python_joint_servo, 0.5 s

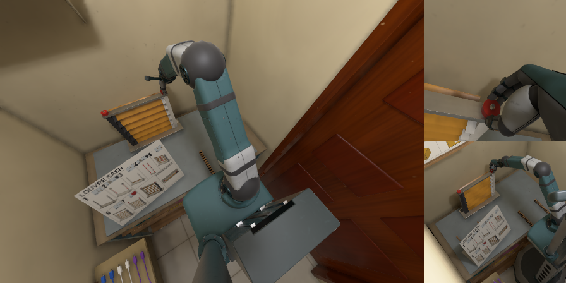R joints -3 32 93 15 27, 718 63 1145, 10 28 -95, 95 -32 1, 21, tips 8 30 123, 22 65 125, 5 66 124. Torso joints 759. Base. Camera 0 141 1695, 45 -25 -86, -49 -87 0
arm.servo_j([-0.051, 0.561, 1.616, 0.254, 0.474])
arm.gripper.move(0.021)
arm.move_thumb(0.008, 0.030, 0.123)
arm.move_index(0.022, 0.065, 0.125)
arm.move_middle(0.005, 0.066, 0.124)
torso.move(0.759)
base.move(0.000, 0.000, 0.000)

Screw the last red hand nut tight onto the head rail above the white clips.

arm.servo_j([-0.057, 0.585, 1.548, 0.347, 0.281])
arm.gripper.move(0.030)
arm.move_thumb(0.007, 0.024, 0.123)
arm.move_index(0.024, 0.071, 0.126)
arm.move_middle(0.006, 0.072, 0.125)
